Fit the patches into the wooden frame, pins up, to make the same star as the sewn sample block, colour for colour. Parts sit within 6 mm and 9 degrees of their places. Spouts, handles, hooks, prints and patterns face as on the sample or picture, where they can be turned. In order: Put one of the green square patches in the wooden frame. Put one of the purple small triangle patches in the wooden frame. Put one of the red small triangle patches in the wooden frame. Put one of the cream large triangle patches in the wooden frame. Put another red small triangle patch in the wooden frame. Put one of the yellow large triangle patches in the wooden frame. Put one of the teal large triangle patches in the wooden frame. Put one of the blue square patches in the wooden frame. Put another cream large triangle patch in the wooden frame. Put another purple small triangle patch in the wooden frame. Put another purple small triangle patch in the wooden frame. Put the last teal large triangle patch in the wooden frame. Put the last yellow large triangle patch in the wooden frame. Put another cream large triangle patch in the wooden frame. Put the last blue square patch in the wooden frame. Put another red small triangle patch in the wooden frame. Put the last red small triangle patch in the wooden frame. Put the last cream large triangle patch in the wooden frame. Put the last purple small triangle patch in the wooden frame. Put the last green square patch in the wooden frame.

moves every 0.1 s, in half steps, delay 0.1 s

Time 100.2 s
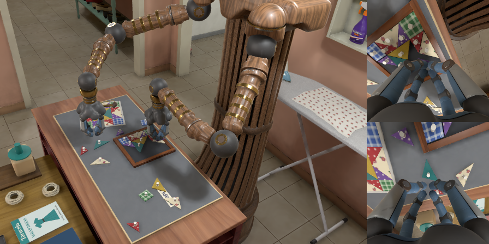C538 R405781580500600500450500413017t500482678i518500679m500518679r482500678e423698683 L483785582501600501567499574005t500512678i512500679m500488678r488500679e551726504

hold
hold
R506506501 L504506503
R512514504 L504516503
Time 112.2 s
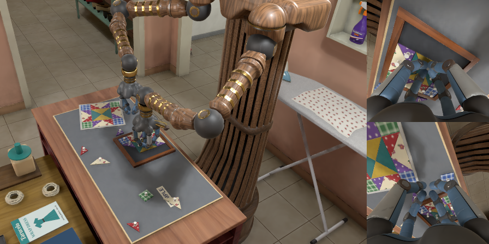C538 R445781628500600500575500433017t500481678i519500679m500518679r482500679e424683726 L469793575501600499531499405005t500512678i512500678m500488678r488500678e533698498

hold
hold
Lt500495497i492500496m500508496r507500496
Lt500501500i499500500m500501500r501500500
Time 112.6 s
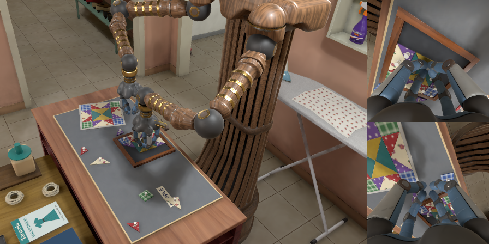C538 R445781628500600500575500433017t500481678i519500679m500518679r482500679e424683726 L469794575501600499531499405005t500512678i512500678m500488678r488500678e533698498

Li501500500m500499500r499500500
Lt500501500i502500500m500498500r498500500
Lt500502499i502500499m500498499r498500499
Lt500503499i503500499m500497499r497500499
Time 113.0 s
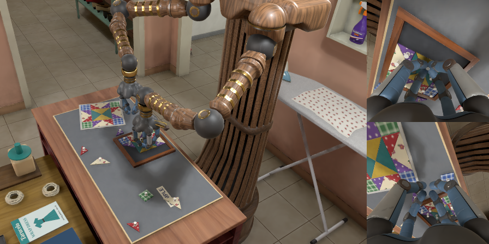C538 R445781628500600500575500433017t500481678i519500679m500518679r482500679e424683726 L469793575501600499531499405009t500514679i514500679m500486679r486500678e533698497

hold
Lt500502501m500497501r498500501
L502492498i502500501e498492498
L504484499t500501501r499500501e499486496
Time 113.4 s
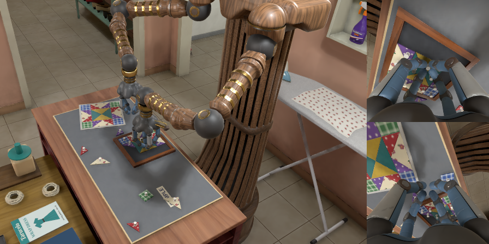C538 R445781628500600500575500433017t500481678i519500679m500518679r482500679e424683726 L469794575501600499531499405014t500517678i517500678m500483678r483500678e533698498

L502472500e499484494
L502458500r499500500e497480493
R504498501 L494456497e495478495
R506498499500498500500 L481466491500498500500e492482499
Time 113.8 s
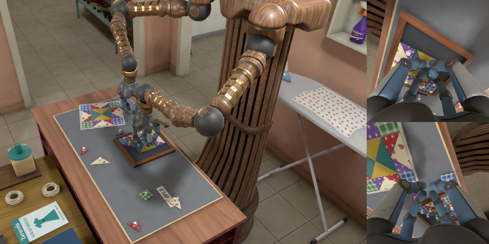C538 R445781628500600500575500433017t500481678i519500679m500518679r482500679e424683726 L469788575501600500531499405016t500518679i518500679m500482679r482500679e533694496

R512498498500496500500 L458478481500496500500e485486506
R519498497500496500500 L432490471500496500500e476490512
R521500495500494500500 L412494464500494500500e466494521
R523500495500492500500 L401496458500494500500e460492526
